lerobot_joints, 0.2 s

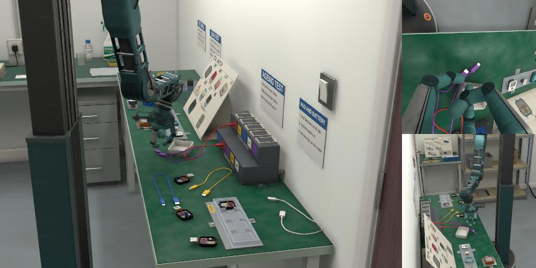R joints -69 12 75 12 -110 -1, 160 355 57, -9 33 -94, 39 88 27, 22, tips 0 -19 147, -18 -11 99, -16 9 153. Torso joints 836. Base. Camera 294 -1477 775, 1 94 -35, 100 -1 1
{"j1.pos": -69.3, "j2.pos": 11.8, "j3.pos": 74.9, "j4.pos": 11.7, "j5.pos": -110.4, "j6.pos": -0.8, "grip.pos": 15, "thumb_x.pos": 0.0, "thumb_y.pos": -18.6, "thumb_z.pos": 146.8, "index_x.pos": -18.5, "index_y.pos": -10.7, "index_z.pos": 98.6, "middle_x.pos": -16.0, "middle_y.pos": 9.2, "middle_z.pos": 152.7, "t1.pos": 835.6, "forward.pos": 0.0, "left.pos": 0.0, "turn_left.pos": 0.0}

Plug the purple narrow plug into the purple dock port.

{"j1.pos": -70.1, "j2.pos": 11.8, "j3.pos": 74.1, "j4.pos": 10.4, "j5.pos": -110.2, "j6.pos": -2.7, "grip.pos": 15, "thumb_x.pos": 0.0, "thumb_y.pos": -19.3, "thumb_z.pos": 146.8, "index_x.pos": -18.6, "index_y.pos": -10.8, "index_z.pos": 99.2, "middle_x.pos": -15.6, "middle_y.pos": 9.3, "middle_z.pos": 151.9, "t1.pos": 835.6, "forward.pos": 0.1, "left.pos": 0.0, "turn_left.pos": 0.0}
